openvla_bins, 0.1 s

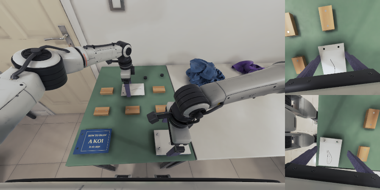R 107 175 437, -2 63 78, 0 -78 63, 128. L -88 -43 663, 0 64 77, -4 -77 64, 104. Base. Head 0 50. Camera 509, 0 -64 -77

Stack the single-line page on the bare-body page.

129 114 138 133 131 141 175 128 128 128 128 128 128 185 128 128 128 128 128
